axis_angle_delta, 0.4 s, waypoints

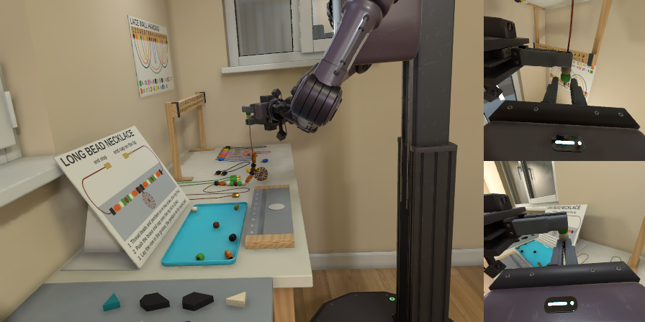R 413 -175 228, 71 70 0, 70 -71 -1, 4. L 414 -171 275, 71 -70 -1, 70 71 0, 23. Base. Camera 305 1141 417, 11 -96 -24, -99 -9 -8

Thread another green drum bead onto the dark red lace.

right position: 0.0 0.0 0.0; gripper: 0.0
left position: -0.1 0.1 0.3; rotation: 0.81 -0.37 -0.45 0.9
base: 0.0 0.0 0.0
